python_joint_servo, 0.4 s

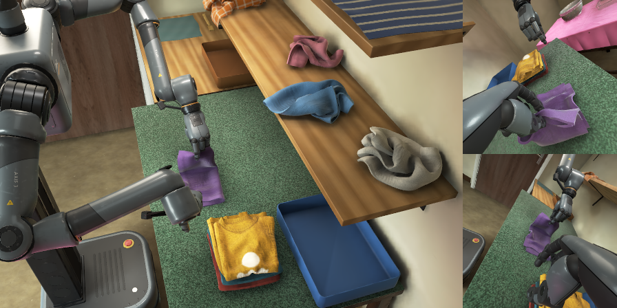R joints -22 50 11 121 86 -77 -62, 376 -343 136, 2 4 -100, 33 94 4, 22, tips 17 20 123, 26 73 125, 6 43 75, -13 40 66. L joints 82 42 -114 107 58 -11 21, 467 -44 104, 0 -3 -100, -16 99 -3, 0, tips 17 -48 122, 25 -68 125, 6 -45 63, -14 -43 56. Torso joints 728. Base. Camera 302 -1092 1070, 19 71 -68, 96 -28 -2
right.servo_j([-0.377, 0.878, 0.187, 2.110, 1.508, -1.341, -1.077])
right.gripper.move(0.022)
right.move_thumb(0.017, 0.020, 0.123)
right.move_index(0.026, 0.073, 0.125)
right.move_middle(0.006, 0.043, 0.075)
right.move_ring(-0.013, 0.040, 0.066)
left.servo_j([1.433, 0.737, -1.991, 1.863, 1.018, -0.188, 0.365])
left.gripper.move(0.000)
left.move_thumb(0.017, -0.048, 0.122)
left.move_index(0.025, -0.068, 0.125)
left.move_middle(0.006, -0.045, 0.063)
left.move_ring(-0.014, -0.043, 0.056)
torso.move(0.728)
base.move(0.000, 0.000, 0.000)

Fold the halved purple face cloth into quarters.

right.servo_j([-0.376, 0.878, 0.187, 2.109, 1.508, -1.341, -1.077])
right.move_thumb(0.016, 0.020, 0.123)
right.move_index(0.026, 0.074, 0.125)
left.servo_j([1.422, 0.710, -1.978, 1.842, 1.015, -0.198, 0.373])
left.gripper.move(0.001)
left.move_thumb(0.019, -0.057, 0.119)
left.move_index(0.024, -0.056, 0.122)
left.move_middle(0.006, -0.045, 0.064)
left.move_ring(-0.013, -0.042, 0.056)
